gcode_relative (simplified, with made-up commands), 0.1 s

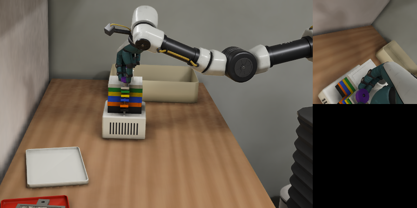R 669 -311 205, 1 0 -100, 18 -98 0, 20, tips 11 29 124, 24 63 125, 7 65 125, -10 41 57, -21 40 52. Base. Camera 948 1263 623, -23 -93 -30, -97 22 5

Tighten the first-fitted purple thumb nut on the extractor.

G91 G1 X0.0 Y0.0 Z0.0 A-0.1 B-0.1 C-0.5 S26.3
M100 (thumb) 0.0 -2.4 -0.1
M100 (index) 0.0 2.2 0.0
M100 (middle) -0.3 2.3 -0.2
